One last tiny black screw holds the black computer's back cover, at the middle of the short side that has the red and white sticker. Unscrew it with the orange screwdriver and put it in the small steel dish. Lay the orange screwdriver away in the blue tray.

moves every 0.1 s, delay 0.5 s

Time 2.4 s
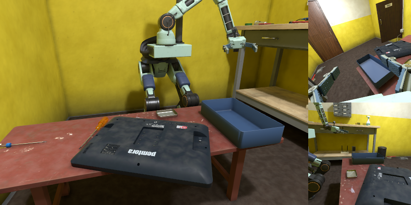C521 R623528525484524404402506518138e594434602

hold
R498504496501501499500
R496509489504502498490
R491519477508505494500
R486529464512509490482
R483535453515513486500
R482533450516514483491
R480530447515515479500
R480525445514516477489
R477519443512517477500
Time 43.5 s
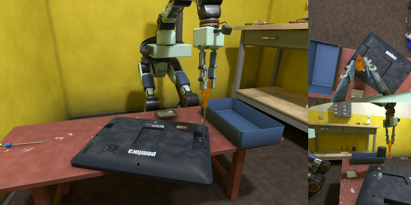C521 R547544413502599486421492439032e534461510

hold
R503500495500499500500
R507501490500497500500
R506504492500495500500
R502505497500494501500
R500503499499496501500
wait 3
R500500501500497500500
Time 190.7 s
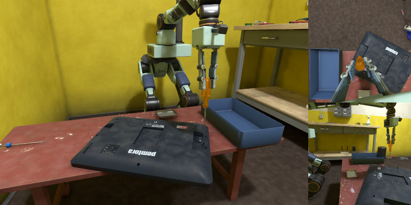C521 R546543412502599485412495453031e545467510

R500499500
hold
R500498500
hold
R500498500
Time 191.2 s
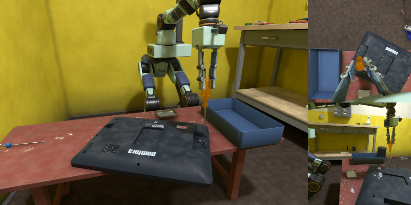C521 R546543412502599485412495453031e545467510

R500497500
R500496500
R500496500
R500497500
R500496500
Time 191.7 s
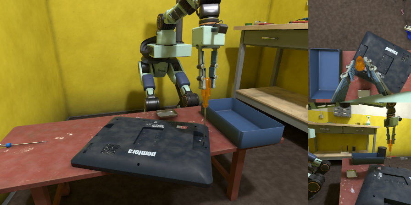C521 R546543412502599485412495453031e545467510

hold
R500497500
hold
hold
hold
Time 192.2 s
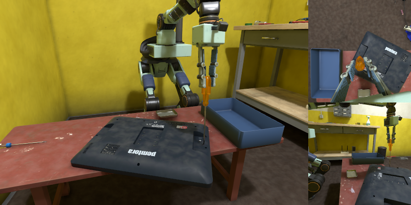C521 R546541412502599485412495453031e545467510

R500496501
R499491502
R497484507
R495481514501500501500e513479510
R492478523e520469518
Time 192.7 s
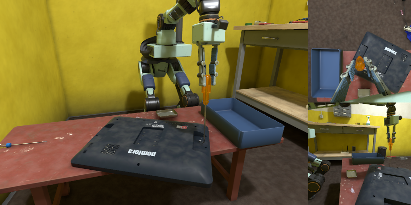C521 R546540412502599485412495453031e545466510

R488480533502500501500
R485483540
R485488542
R485491542502500501500
R484494543
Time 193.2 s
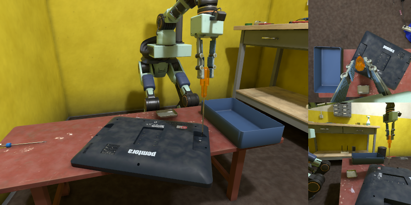C521 R544533416502599485412495452031e548460513

R484496542
R484497543502501501500e504476525
R484499543e503479524
R485502542502500501500
R484503542
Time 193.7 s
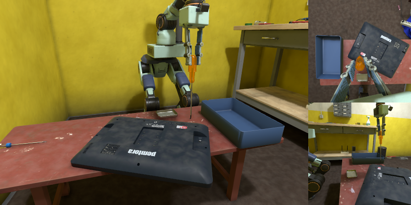C521 R537526439502599486412495452031e557437529

R484504541502500500500
R484507543503500500500
R485509541
R486513539502500501500
R486515537502500501500
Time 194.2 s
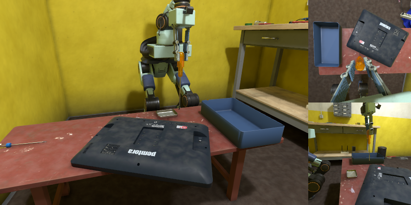C521 R529526462501599488412495453031e559422544

R489517530502500501500
R492516521502500501500
R496514511
R498510504
R500505500501500500500
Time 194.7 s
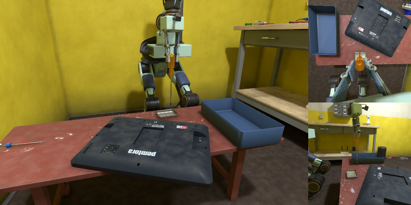C521 R521532485501600491412496453031e555413555

hold
R500499500
hold
hold
hold
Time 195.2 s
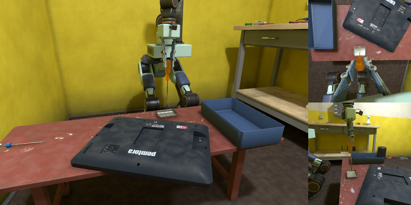C521 R518539493500600493412496453031e553412556

hold
hold
R500500500
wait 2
R494508498
R489515497
R487516496
R487513496
R488509496
R490506498
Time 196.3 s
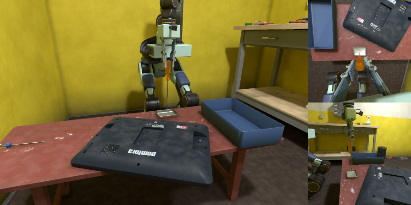C521 R518539493500600493412497453031e553412555

R492504498
R493502498
R492500498
R492499498
R492498498
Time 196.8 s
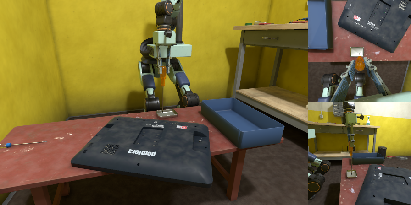C521 R511546491500600494412497453031e551416547

R493498498
R493499498
R494499498
R494498498
R493498498
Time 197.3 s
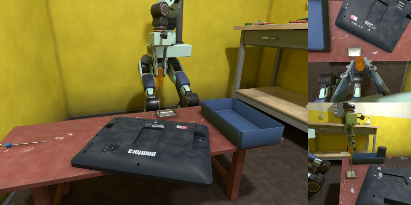C521 R507547490500600493412497453031e548417544

R492498498
R493498498
R494495499
R494491499
R497483500
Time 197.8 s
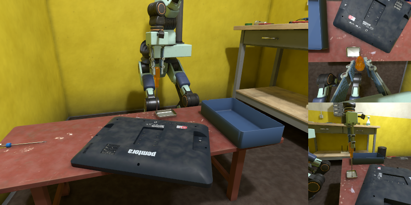C521 R503547489500600493412497453031e546418542

R501478500e505492512
R502484500
hold
hold
hold
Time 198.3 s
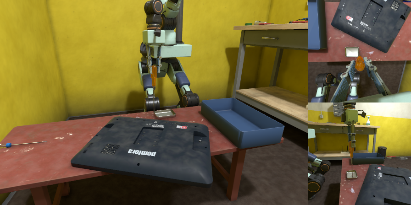C521 R499544488500600493412497453031e545417542

R501488503497501499500
R505475507495503499500
R517464508492504498500
R531461504490505497500
R542465500490505496500
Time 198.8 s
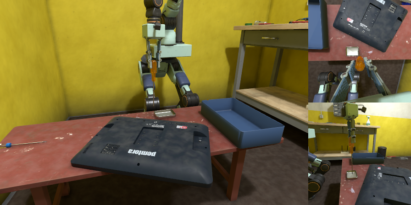C521 R500538489500600493412497453031e546415546

R550475496491505496500
R554485492492505497500
R558491491491504496500
R559498490491504496500
R557503490492504496500
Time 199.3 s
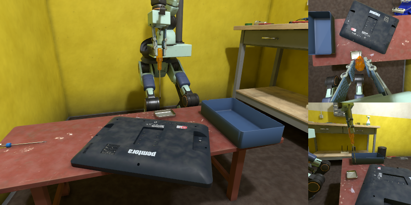C521 R509522491502598479409493460031e544404565

R556508490492503496500
R557513490491503495500
R554519491491504495500
R551523492492504495500
R537520495494502496500e510507488
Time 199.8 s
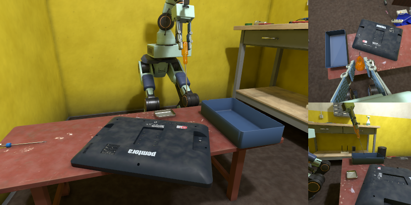C521 R540517486505593463405493469031e546400582

R523515497496501497500
R517513498497501498500
R516513498497501498500
R516513498497501498500
R516514498496501498500
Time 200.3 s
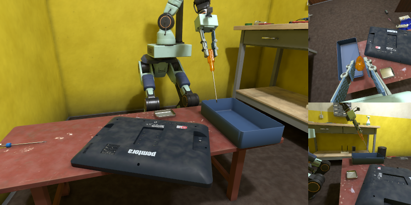C521 R568526480508585449403495477031e559405581

R520520498495501497500
R522524498495501496500
R523526498496501496500
R524532493
R524536488
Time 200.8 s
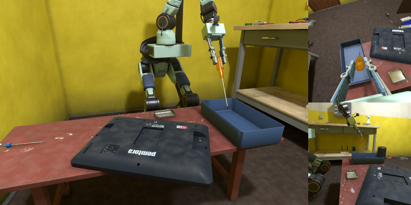C521 R578534479509581443402497480031e555406570

R518534488500500499500e515529470
R511529490e504525470
R505521493e499518478
R502515497e500512486
R500514501e501510489
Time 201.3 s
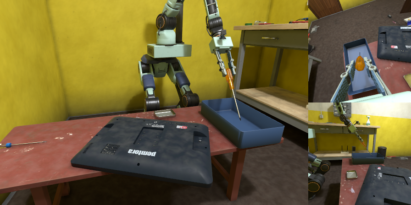C521 R590549476511577437401500483031e557415553

R499518503e498514484
R499526505e497520479
R499531505e495526475
R499532505e494528474
R499530505e493528476
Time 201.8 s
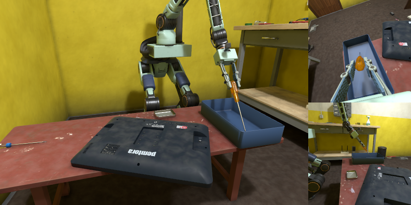C521 R594562472511577437401500483031e561427540

R500528505e493527478
R500527505e495526482
R500525504e495525484
R499524504e493525485
R499522503e495522488
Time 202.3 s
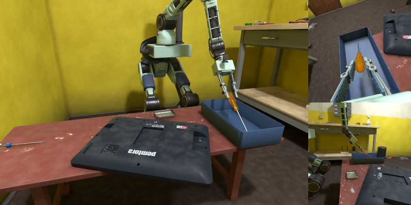C521 R594577474511576436401500483032e560439529

R500520503e499520492
R501520503e497521491
R500518502e493521490
R499513502e494515493
R500509502e497510496
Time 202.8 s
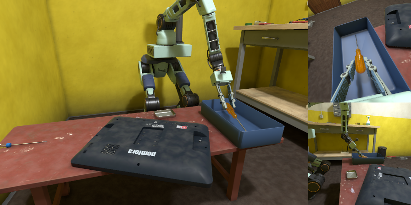C521 R594591476511576436401500483031e557454519

hold
R500501500
hold
hold
R500502500
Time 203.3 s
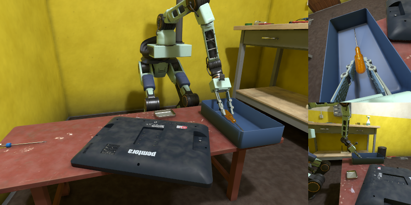C521 R594600478511576437402500483030e555464514

R500504500500500500527
hold
R500501500
hold
hold
hold
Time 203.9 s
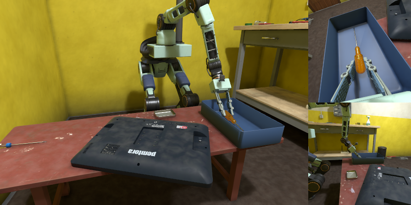C521 R594601478511577437402500483030e554466514

R500499501500500500507
R499492505
R498483509500500500517
R497473513
R497465516500500500510
R497461516
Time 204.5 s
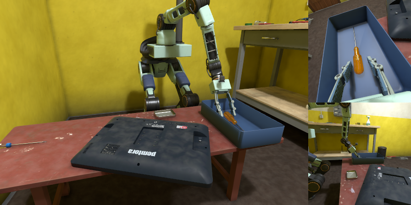C521 R594602478511577437402500483057e554467514

R497461515500500501510
R498460513
R499459513500500500508
R498459512
R498461511500501500504e494461527
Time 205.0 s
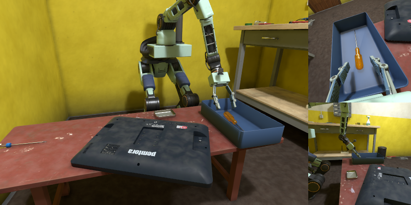C521 R593591483512577437402501482080e553456516

R499467508
R499477505500500501500
R499489503
R500496501
hold
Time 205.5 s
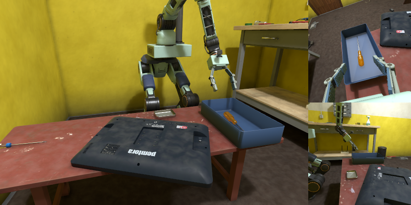C521 R591569491512576437402500482096e548435526

hold
hold
hold
hold
hold
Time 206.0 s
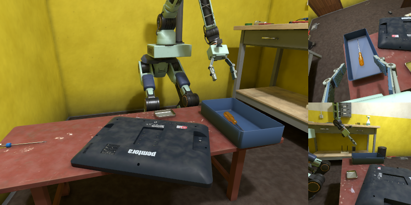C521 R591558494511577437402500483099e547424535

hold
hold
hold
hold
hold
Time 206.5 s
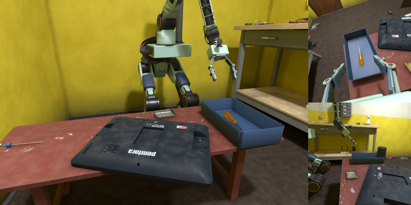C521 R591558494511577437402500483099e547424535

hold
hold
hold
hold
hold
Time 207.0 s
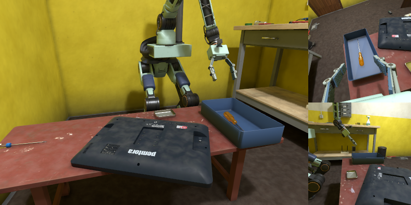C521 R591558494511577437402500483099e547424535

done
